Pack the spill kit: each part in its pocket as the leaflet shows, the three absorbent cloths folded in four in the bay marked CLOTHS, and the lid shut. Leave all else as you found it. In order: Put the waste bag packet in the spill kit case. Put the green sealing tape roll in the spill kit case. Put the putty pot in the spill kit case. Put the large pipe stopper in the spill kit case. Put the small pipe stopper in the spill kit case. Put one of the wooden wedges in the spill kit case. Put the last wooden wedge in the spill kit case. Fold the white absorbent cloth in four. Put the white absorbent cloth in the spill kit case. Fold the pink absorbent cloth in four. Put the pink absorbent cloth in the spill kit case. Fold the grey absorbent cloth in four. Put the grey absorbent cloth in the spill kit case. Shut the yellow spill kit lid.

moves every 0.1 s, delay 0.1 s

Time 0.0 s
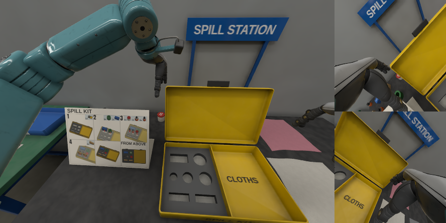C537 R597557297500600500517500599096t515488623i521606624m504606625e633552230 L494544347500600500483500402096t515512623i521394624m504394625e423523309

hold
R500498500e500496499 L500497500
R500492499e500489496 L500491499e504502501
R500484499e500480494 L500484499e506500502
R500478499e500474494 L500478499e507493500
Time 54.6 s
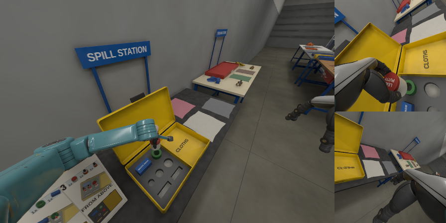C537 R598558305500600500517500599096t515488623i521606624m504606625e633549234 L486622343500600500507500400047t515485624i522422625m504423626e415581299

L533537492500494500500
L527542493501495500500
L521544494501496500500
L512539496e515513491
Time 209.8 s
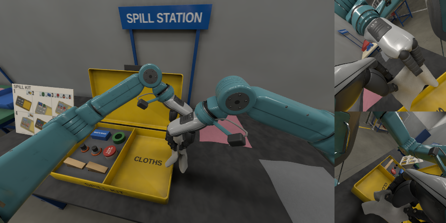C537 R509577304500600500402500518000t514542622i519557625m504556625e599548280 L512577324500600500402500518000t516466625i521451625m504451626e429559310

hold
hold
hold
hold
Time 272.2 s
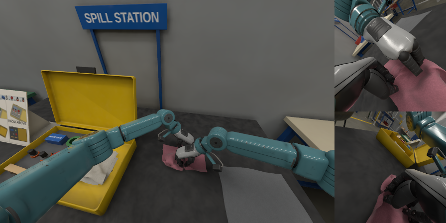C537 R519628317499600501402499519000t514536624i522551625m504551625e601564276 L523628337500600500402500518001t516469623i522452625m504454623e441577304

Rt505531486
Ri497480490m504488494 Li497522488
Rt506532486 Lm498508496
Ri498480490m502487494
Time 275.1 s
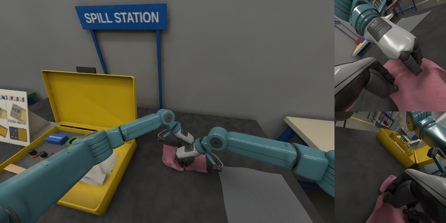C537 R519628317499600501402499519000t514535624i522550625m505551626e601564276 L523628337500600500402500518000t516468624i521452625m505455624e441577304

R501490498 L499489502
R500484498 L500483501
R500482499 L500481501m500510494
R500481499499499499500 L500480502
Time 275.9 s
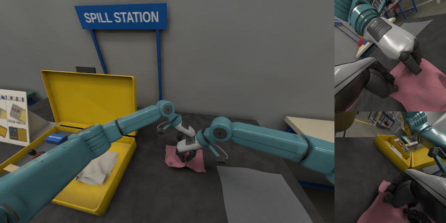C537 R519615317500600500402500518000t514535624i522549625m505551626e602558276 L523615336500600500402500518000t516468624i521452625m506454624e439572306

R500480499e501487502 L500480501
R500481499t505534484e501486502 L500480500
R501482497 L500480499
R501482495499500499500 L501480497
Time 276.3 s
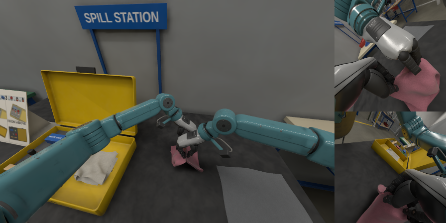C537 R519607317500600500402500518000t514535624i522549625m505551626e603553277 L523607336500600500402500518000t516468624i521452625m506454624e439568308

R502482493 L502481495
R503483491 L502482493
R503485488 L502484490
R504486487 L503485488e498491502
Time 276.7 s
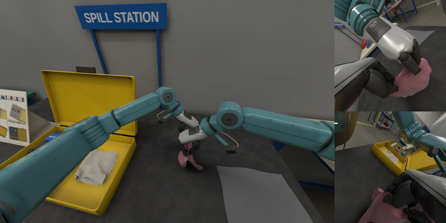C537 R520599314501600499402501518000t514535624i522549625m505551626e605549276 L523599334500600500402500518000t516468624i521452625m506454624e439565309

R504487486 L504486487
R504489485 L504487486
R504490485 L504489486
R504491487 L504490489
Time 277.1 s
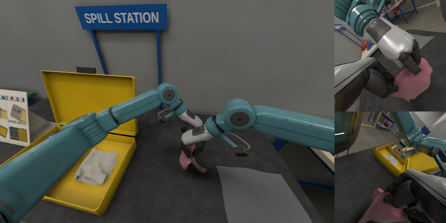C537 R521594308501600499402501518000t514535624i522549625m505551626e609546273 L525594328500600500402500518000t516468624i521452625m506454624e438563310

R503492489 L503492491
R502495492 L502494494
R501498496 L501496497
R500499498 L500498499
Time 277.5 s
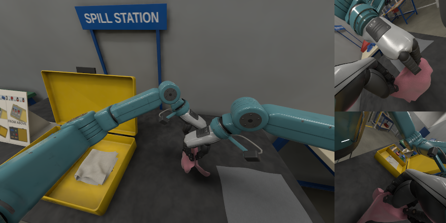C537 R523590304501600499402501518000t514535624i522549625m505551626e611545271 L526591324500600500402500518000t516468624i521452625m506454624e438562310

R500500499
hold
hold
hold
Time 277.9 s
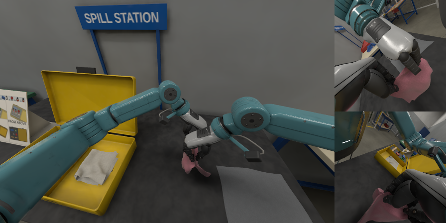C537 R523590303501600499402501518000t514535624i522549625m505551626e611545271 L526590323500600500402500518000t516468624i521452625m506454624e438562310

hold
hold
hold
hold
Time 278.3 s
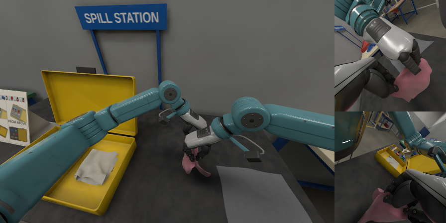C537 R523590303501600499402501518000t514535624i522549625m505551626e611545271 L526590323500600500402500518000t516468624i521452625m506454624e438562310

hold
hold
hold
hold
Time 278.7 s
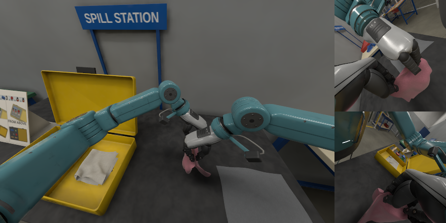C537 R523590303501600499402501518000t514535624i522549625m505551626e611545271 L526590323500600500402500518000t516468624i521452625m506454624e438562310

hold
hold
hold
hold
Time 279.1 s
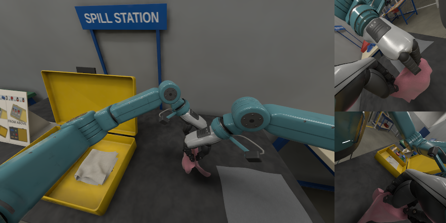C537 R523590303501600499402501518000t514535624i522549625m505551626e611545271 L526590323500600500402500518000t516468624i521452625m506454624e438562310

hold
B499504500
B498515500
B496528500
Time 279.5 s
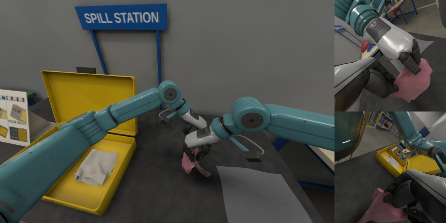C537 R523590303501600499402501518000t514535624i522549625m505551626e611545271 L526590323500600500402500518000t516468624i521452625m506454624e438562310

B494540500
B492550500
B491556500
B491559500
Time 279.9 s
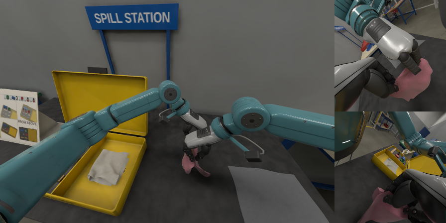C537 R523590303501600499402501518000t514535624i522549625m505551626e611545271 L526590323500600500402500518000t516468624i521452625m506454624e438562310

B492558501
B492553501
B493546500
B495535500
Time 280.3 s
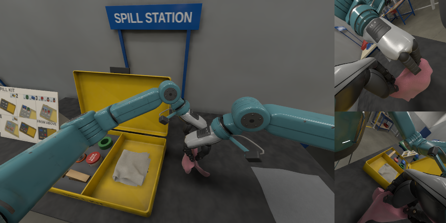C537 R523590303501600499402501518000t514535624i522549625m505551626e612545271 L526590323500600500402500518000t516468624i521452625m506454624e439562310

B497523500
B498509500
hold
hold
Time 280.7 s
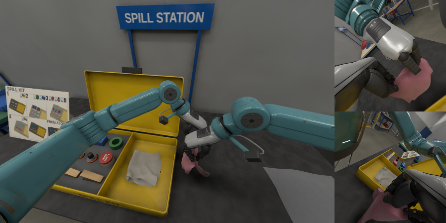C537 R523590303501600499402501518000t514535624i522549625m505551626e612545271 L527590323500600500402500518000t516468624i521452625m506454624e439562310

hold
hold
hold
hold
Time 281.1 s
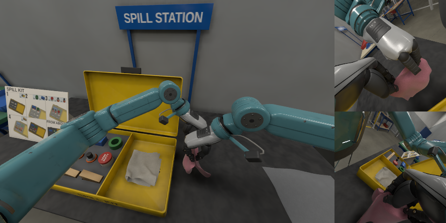C537 R523590303501600499402501518000t514535624i522549625m505551626e611545271 L526590323500600500402500518000t516468624i521452625m506454624e438562310

R500500500 L500500500
hold
hold
hold
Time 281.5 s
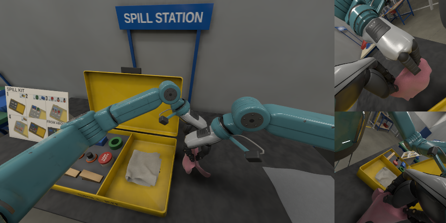C537 R523590303501600499402501518000t514535624i522549625m505551626e611545271 L526590323500600500402500518000t516468624i521452625m506454624e438562310

hold
hold
hold
hold
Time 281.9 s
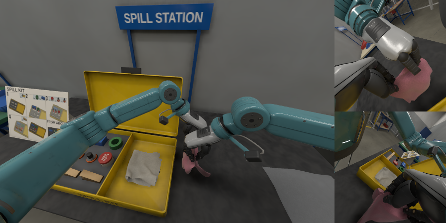C537 R523590303501600499402501518000t514535624i522549625m505551626e611545271 L526590323500600500402500518000t516468624i521452625m506454624e438562310

hold
hold
hold
hold
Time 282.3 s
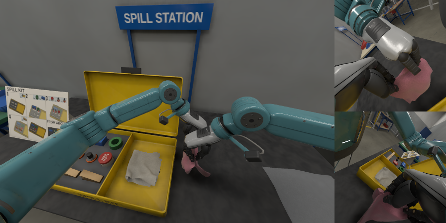C537 R523590303501600499402501518000t514535624i522549625m505551626e611545271 L526590323500600500402500518000t516468624i521452625m506454624e438562310

hold
hold
hold
hold
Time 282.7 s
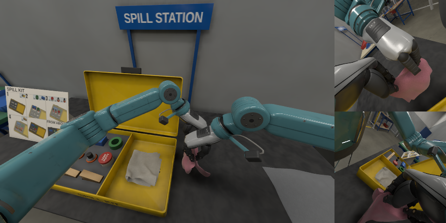C537 R523590303501600499402501518000t514535624i522549625m505551626e611545271 L526590323500600500402500518000t516468624i521452625m506454624e438562310

hold
hold
hold
hold
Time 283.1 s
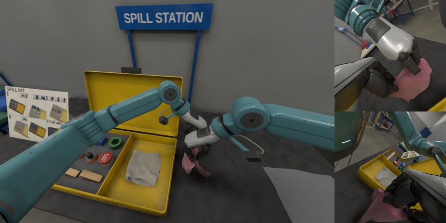C537 R523590303501600499402501518000t514535624i522549625m505551626e611545271 L526590323500600500402500518000t516468624i521452625m506454624e438562310

hold
hold
hold
hold
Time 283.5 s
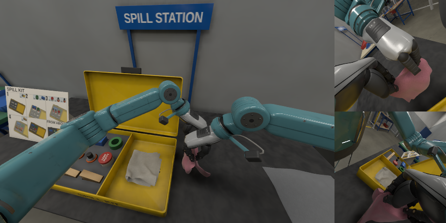C537 R523590303501600499402501518000t514535624i522549625m505551626e611545271 L526590323500600500402500518000t516468624i521452625m506454624e438562310

R499502500 L499501500
R497504500 L497504501
R494507501 L494507501
R491510501 L491510501
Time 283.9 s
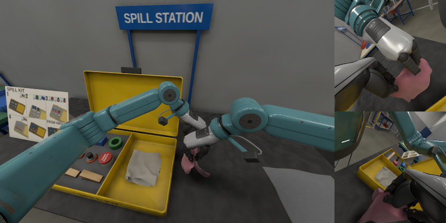C537 R522591304501600499402501518000t514535624i522549625m505551626e611545271 L525591323500600500402500518000t516468624i521452625m506454624e437563310

R488512502501500501500 L487512502
R485512502 L485512503
R484511503 L483510503
R482509503 L482509503
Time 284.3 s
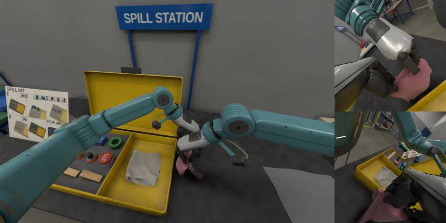C537 R516596304500600500402500518000t514535624i522549625m505551626e607548274 L520596324500600500402500518000t516468624i521452625m506454624e433565308

R481507503 L481507503
R481506504 L481506504
R481505504 L481505504
R481504504 L481504504
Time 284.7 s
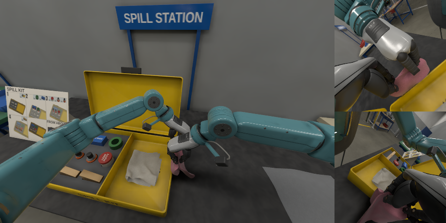C537 R508599306500600500402500518000t514535624i522549625m505551626e601550279 L512599325500600500402500518000t516468624i521452625m506454624e425568306

R481504503 L481504504
R480504503e484499509 L480504504
R480503503 L480503503
R480502504 L480502504
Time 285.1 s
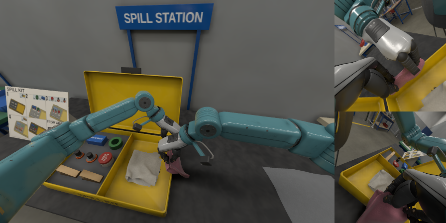C537 R500601308500600500402500518000t514535624i522549625m505551626e593550283 L503601327500600500402500518000t516468624i521452625m506454624e419569304

R480503504 L480502504
R480503503 L481503504
R480502503 L481503504
R481502504 L480502504
